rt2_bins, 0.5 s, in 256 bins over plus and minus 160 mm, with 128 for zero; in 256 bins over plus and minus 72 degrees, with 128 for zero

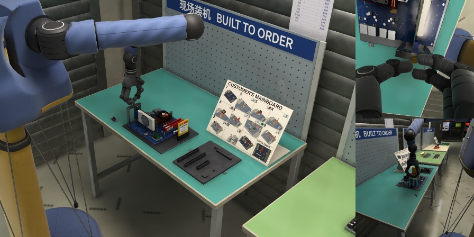R 535 -148 129, -1 1 -100, -100 -3 1, 1, tips 0 -15 159, 15 13 161, -15 5 158. Base. Camera -778 -1670 1309, 62 56 -54, 67 -74 1

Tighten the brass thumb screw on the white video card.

0 133 126 128 128 128 33 255 128 128 128 128 128 128 128 128 128 128 128 128
